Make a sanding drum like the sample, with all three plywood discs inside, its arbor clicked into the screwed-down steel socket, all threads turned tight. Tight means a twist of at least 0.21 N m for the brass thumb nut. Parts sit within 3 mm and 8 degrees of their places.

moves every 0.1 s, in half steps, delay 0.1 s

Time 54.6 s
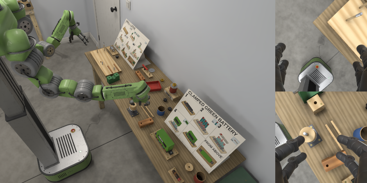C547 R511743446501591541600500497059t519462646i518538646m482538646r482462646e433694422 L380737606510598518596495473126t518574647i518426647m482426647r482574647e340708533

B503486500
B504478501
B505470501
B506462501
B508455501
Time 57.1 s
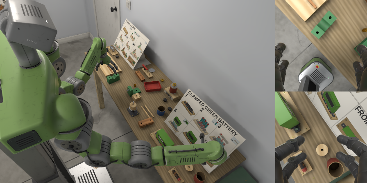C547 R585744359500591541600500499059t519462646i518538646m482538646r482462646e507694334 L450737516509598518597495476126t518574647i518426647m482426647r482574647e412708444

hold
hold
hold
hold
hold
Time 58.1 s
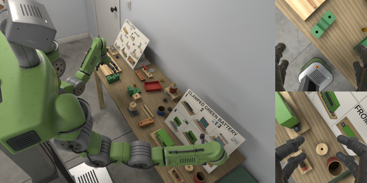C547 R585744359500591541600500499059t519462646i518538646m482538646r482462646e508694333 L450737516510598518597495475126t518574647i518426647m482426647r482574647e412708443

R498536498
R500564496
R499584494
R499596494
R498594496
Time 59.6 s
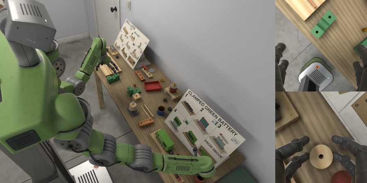C547 R585777358500591541600500499034t518474645i518524645m482529646r482470646e509702333 L450737516510598518597495475126t518574647i518426647m482426647r482574647e412708443

R500494500t500496501
R498476500m500499500r500502501
R496454500
R488424505
R479402514
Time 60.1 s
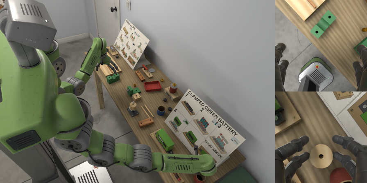C547 R585771358500591541600500499042t518471646i518529646m482531647r482469647e508702333 L450737516509598518597495475126t518574647i518426647m482426647r482574647e412708443

R459400530498502502500r500503499
R438414544496502502500m500498500
R419436558496502502500m500497500
R410452563496502502500
R404462566496504504500r500503499
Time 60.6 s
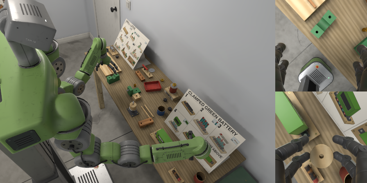C547 R571750368502592538600499497042t519471646i518529646m482531647r482470647e496701337 L450737516509598518597495475126t518574647i518426647m482426647r482574647e412708443

R404466566498504502500
R404470568498504500500m500496499e427510515
R404474570498506500500e431514511
R409480573500506500500
R411486579502506500500
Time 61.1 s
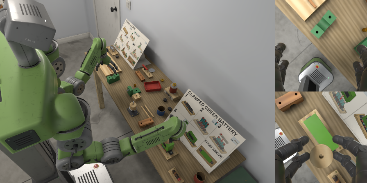C547 R548742386505593535600498492042t519471646i518529646m482530647r482470647e476704341 L450737516509598518597495475126t518574647i518426647m482426647r482574647e412708443

R414492587502506500500
R418496590502506500500r500504499
R425500592502506502500m500496498
R429504591502506502500
R429508593502506502500
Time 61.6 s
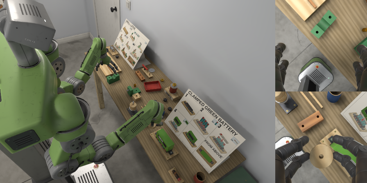C547 R528741409508593535599497486042t519471646i518529646m482530646r482470646e464705343 L450737517509598518597495475126t518574647i518426647m482426647r482574647e412708443

R427508592502506504500
R424506590504506504500m500495500e492508525 Le500498500
R422502584504506502500
R423500572506504501500r500505499
R425498560506504501500r500505500
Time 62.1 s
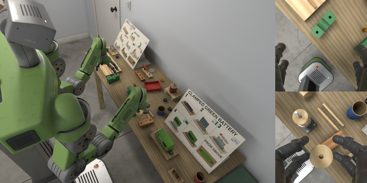C547 R509743432508593536598499480042t518471646i518529646m482530646r482470646e461706349 L450737517509598518597495475126t518574647i518426647m482426647r482574647e412708443

R438498542506504501500
R453496529
R475496512504500500500
R490498503r500506499
hold
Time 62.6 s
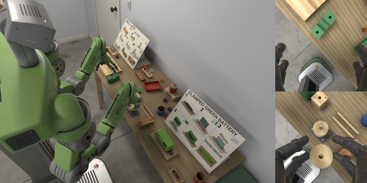C547 R498742442509591539598500478042t519471646i518529646m482530647r482470647e458706351 L450737517510598518597495475126t518574647i518426647m482426647r482574647e412708443

hold
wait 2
R500498496r500506498
R502498496
hold
Rm500494500
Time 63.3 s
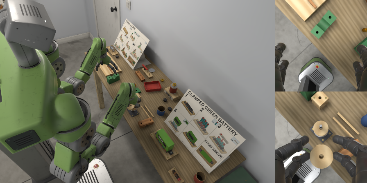C547 R498742441509591540598500478042t518471646i518529646m482530647r482470647e458706351 L450737517510598518597495475126t518574647i518426647m482426647r482574647e412708443

hold
hold
hold
R501500514m500493498e505488510
R505502534e513486529
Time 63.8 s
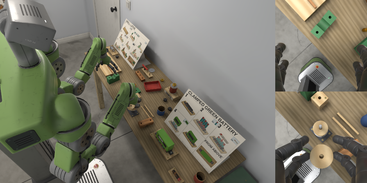C547 R498742441509591540598500478042t519471646i518529646m482530648r482471646e458706351 L450737517510598518597495475126t518574647i518426647m482426647r482574647e412708443

R510504557
R513508569r500506499
R512504563
R509504547
R502508522502500500500
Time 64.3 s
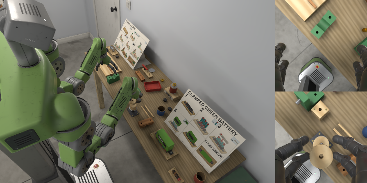C547 R501744455509592539598500478042t519471646i518529646m482530647r482470646e463703362 L450737517510598518597495475126t518574647i518426647m482426647r482574647e412708443

R500512504
R499520494
R500524496
R498536498m500493498
R498542498r500507500
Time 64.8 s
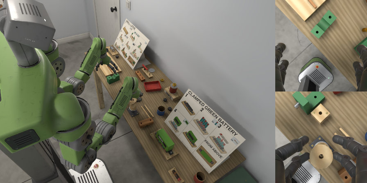C547 R501748458509591540598500478042t519471646i518529646m482530647r482470646e464703364 L450737516510598518597495475126t518574647i518426647m482426647r482574647e412708443

R500536498m500493498
R500524496t500497500i500504500m500496498r500503499
R498510496t500491500i500509500m500503499r500497499
Rm500505499r500496499
Rm500505500r500494500
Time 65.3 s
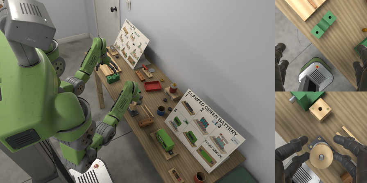C547 R501756458509591540598500478049t519467646i518532646m482531646r482469647e463706364 L450737517510598518597495475126t518574647i518426647m482426647r482574647e412708443

Rm500505500r500494500
Rm500504501
hold
hold
R502478496t500497500i500503500m500503500r500497500
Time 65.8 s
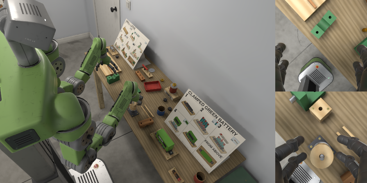C547 R501756458509591540598500478060t519462646i518538646m482538646r482463646e463706364 L450737517510598518597495475126t518574647i518426647m482426647r482574647e412708443

R507456493500502500500m500503500r500496500
R533440485502508500500
R560442474502516500500
R584464458502522500500
R595492447500526500500
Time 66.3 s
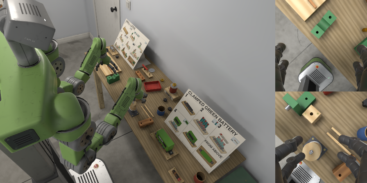C547 R510745455512591540596500471065t519459646i518540646m482540646r482459646e465703363 L450737517510598518597495475126t518574647i518426647m482426647r482574647e412708443

R598510436500528500500
R598510432500528498500
R593510427500528498500
R591510425500528498500
R589510419500528498500
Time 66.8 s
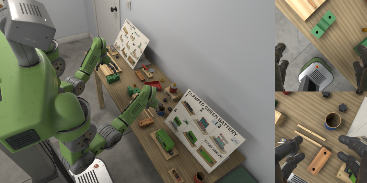C547 R535747438521591536586501449065t519459646i518540646m482540646r482459646e471703359 L450737517510598518597495475126t518574647i518426647m482426647r482574647e412708443

R584510415500528498500
R580510414500528498500
R578510410500530498500
R573510406500528498500
R569510403500528498500
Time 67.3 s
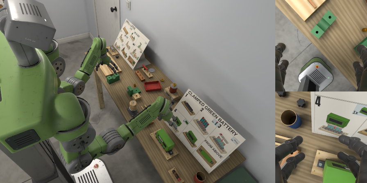C547 R556750416530591530570500429065t519459646i518540646m482540646r482459646e475704353 L450737517510598518597495475126t518574647i518426647m482426647r482574647e412708443

R563510401500528500500
R560510398500528500500
R556510394500528498500
R550510393500530498500
R544510391500530498500
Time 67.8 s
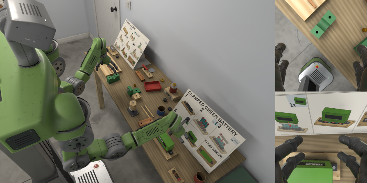C547 R572753390536590522551501414065t519459646i518540646m482540646r482459646e478704347 L450737517510598518597495475126t518574647i518426647m482426647r482574647e412708443

R541510389498528498500
R539510388498528498500
R539510390500528498500
R548510393500526498500
R558508398500526498500
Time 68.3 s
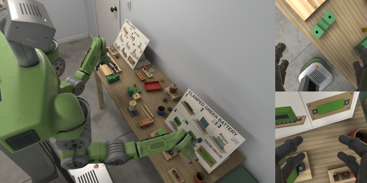C547 R583756362541590513528501404065t519459646i518540646m482540646r482459646e481705340 L450737516510598518597495475126t518574647i518426647m482426647r482574647e412708443

R567506405498524498500
R566506415498522498500
R554504434498516498500
R538502454500510498500
R520498478
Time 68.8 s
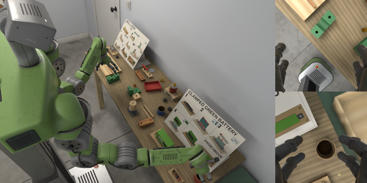C547 R598758340543590505511500401065t519459646i518540646m482540646r482459646e493702335 L450737516510598518597495475126t518574647i518426647m482426647r482574647e412708443

R505496491500502498500
hold
hold
hold
hold
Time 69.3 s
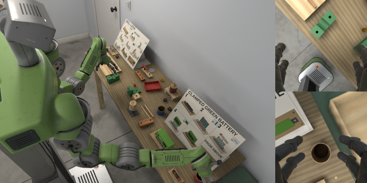C547 R600758339544590504510500400065t519459646i518540646m482540646r482459646e495701334 L450737516510598518597495475126t518574647i518426647m482426647r482574647e412708443

R498500502
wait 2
R498498500
hold
R498498500
R498506500
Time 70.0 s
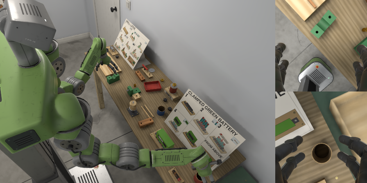C547 R600758339544590504510500400065t519459646i518540646m482540646r482459646e495701334 L450737516510598518597495475126t518574647i518426647m482426647r482574647e412708443

R498522500
R498538498
R498550498
R498546498t500505500i500495500m500495500r500505500
R496536498
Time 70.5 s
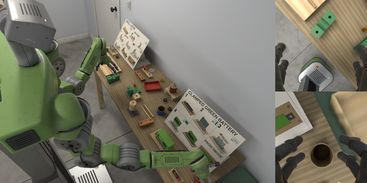C547 R600767339544590504510500400065t519459646i518540646m482540646r482459646e495703334 L450737516510598518597495475126t518574647i518426647m482426647r482574647e412708443

R498520500t500505500m500495500r500505500
Rt500505500i500495500m500495500r500505500
Rt500502500i500497500r500503500
Rt500510499i500486498m500486498r500514498
R498498498t500501500i500498500m500498500r500502500
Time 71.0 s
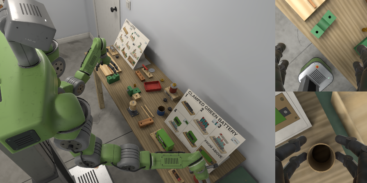C547 R600771339544590504510500400051t519466646i518533646m482534646r482465646e495704334 L450737516510598518597495475126t518574647i518426647m482426647r482574647e412708443

Rt500507499i500491499m500489498r500511498
Rt500497500i500505501m500500501r500501500
Rm500499500
Rt500496501i500506501m500499500
R496498498m500499500
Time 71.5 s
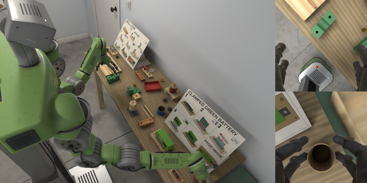C547 R600771339544590504510500400046t518469646i518531646m482534647r482466646e495704334 L450737516509598518597495475126t518574647i518426647m482426647r482574647e412708443

Rr500502500
Rm500498499r500503500
hold
hold
Rr500503500
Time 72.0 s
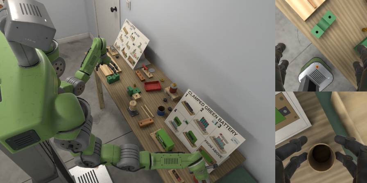C547 R599771339544590504510500400049t519468647i518532646m482534646r482466647e495704334 L450737516510598518597495475126t518574647i518426647m482426647r482574647e412708443

R498486500m500497500
R498468500r500504500
R494440505
R489412511500498500500m500496500
R475404529500492500500
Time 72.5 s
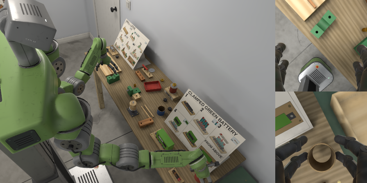C547 R599762340544590504510500400049t519468647i518532646m482534647r482467647e494703334 L450737516509598518597495475126t518574647i518426647m482426647r482574647e412708443

R459414552500488502500
R441438572500484502500
R432458583500480502500m500495499r500504499
R424474586500476502500
R422480586500476502500
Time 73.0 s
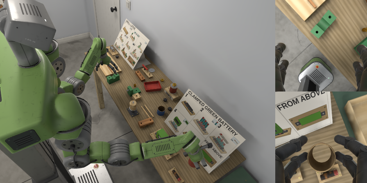C547 R587746356543590510523500403049t519468647i518532646m482533647r482467647e485700338 L450737516509598518597495475126t518574647i518426647m482426647r482574647e412708443

R420484586500474502500
R420488584500474502500r500505499
R420490584500474502500m500495499
R420492586500472502500
R422492588502470502500
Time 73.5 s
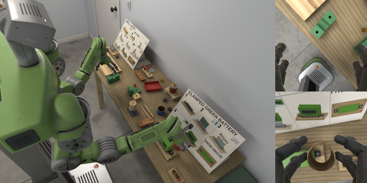C547 R567742378540590518543499410049t519468647i518532646m482533647r482467647e472701341 L450737516509598518597495475126t518574647i518426647m482426647r482574647e412708443

R424494590502470502500
R424496590500470502500
R427498592500468502500
R429500593502468502500r500506499
R433500593502468502500
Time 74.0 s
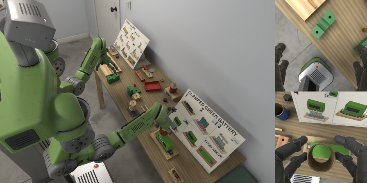C547 R549741401534590528565499424049t519468647i518532646m482533647r482467647e465701343 L450737517509598518597495475126t518574647i518426647m482426647r482574647e412708443

R433500595502468502500m500494499
R433498595502468500500
R433494593502470500500
R431492591500470500500
R429488591500470502500
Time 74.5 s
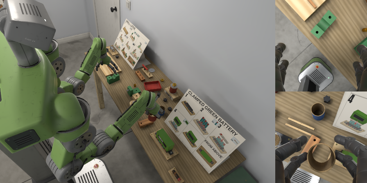C547 R532740426525590536583499444049t519468647i518532646m482533647r482467647e464700348 L450737517509598518597495475126t518574647i518426647m482426647r482574647e412708443

R426488588502472502500
R424488584502472502500
R419490580502472500500
R417492574502472500500
R416500566502474502500r500507498
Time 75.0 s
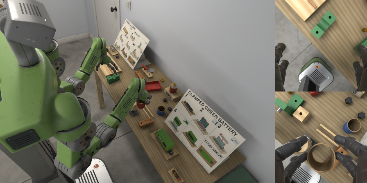C547 R512738449515590541594499467049t519468647i518532646m482533647r482467647e464698358 L450737517509598518597495475126t518574647i518426647m482426647r482574647e412708443

R434512549502480502500
R464528524m500493499
R488530505500496500500r500506499
R500518496
hold
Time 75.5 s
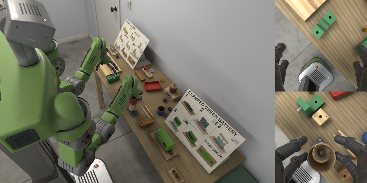C547 R501743459510590542598500478049t519468647i518532646m482533647r482467646e463698363 L450737517510598518597495475126t518574647i518426647m482426647r482574647e412708443

hold
hold
Rr500507500
hold
hold
hold
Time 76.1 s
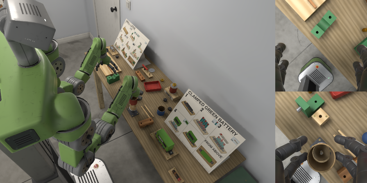C547 R501743458510590542598500478049t519468647i518532646m482533647r482467647e463699363 L450737517510598518597495475126t518574647i518426647m482426647r482574647e412708443

R502498496m500492499
R502500498502500502500
R500508498
R500518498
R500528496
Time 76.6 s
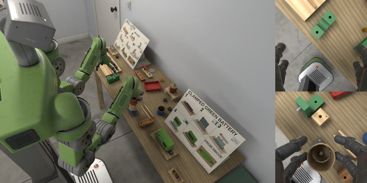C547 R502744458509590543598501478049t519468647i518532646m482533647r482467647e463699362 L450737517510598518597495475126t518574647i518426647m482426647r482574647e412708443

R500534496r500507498
R498546496
R498554498r500508498
R500546498
R500530496500500500500
